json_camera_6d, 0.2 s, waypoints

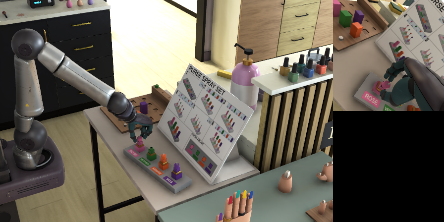R -106 103 1672, -1 86 52, 71 -36 61, 27, tips 15 26 124, 23 68 125, 6 68 126, -10 40 66, -22 39 59. Base. Camera 1033, 1 -86 -51
{"arm": {"position": [-0.106, 0.103, 1.672], "rotation": [-0.702, -0.376, 0.605, 0.712, -0.356, 0.605], "gripper": 0.027, "thumb": [0.015, 0.026, 0.124], "index": [0.023, 0.068, 0.125], "middle": [0.006, 0.068, 0.126], "ring": [-0.010, 0.040, 0.066], "little": [-0.022, 0.039, 0.059]}, "base": [0.000, 0.000, 0.000]}

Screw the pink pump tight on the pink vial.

{"arm": {"position": [-0.105, 0.102, 1.672], "rotation": [-0.974, -0.122, 0.189, 0.224, -0.504, 0.834], "gripper": 0.028, "thumb": [0.014, 0.025, 0.124], "index": [0.024, 0.069, 0.125], "middle": [0.006, 0.068, 0.126], "ring": [-0.010, 0.040, 0.065], "little": [-0.021, 0.039, 0.059]}, "base": [0.000, 0.000, 0.000]}
